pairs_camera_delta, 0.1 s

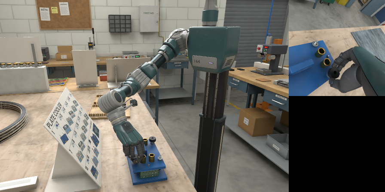R -39 225 757, 0 95 31, 72 22 -66, 23, tips 15 27 125, 24 66 126, 6 64 125, -10 40 66, -21 39 60. Base. Camera 545, 0 -95 -32

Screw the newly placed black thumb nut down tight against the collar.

position x=+0 y=-1 z=+3 rotation rx=+0.1 ry=+19.9 rz=+6.6 grip=-17 thumb thumb_x=+1 thumb_y=+17 thumb_z=-6 index index_x=-1 index_y=-8 index_z=-3 middle middle_x=-1 middle_y=-5 middle_z=-3 ring ring_x=+0 ring_y=+0 ring_z=-3 little little_x=+1 little_y=+0 little_z=-3 | base forward=+0 left=+0 turn_left=+0.0
